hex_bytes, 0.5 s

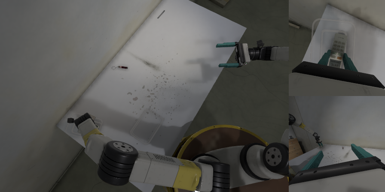R 420 806 524, -100 7 0, -1 -8 100, 110. L -344 1041 174, -25 96 11, 40 0 92, 47. Camera 1071, 0 94 33, 100 0 0

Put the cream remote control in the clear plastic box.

8008008008008008000007FE7F781B7FE7F97FF6F3
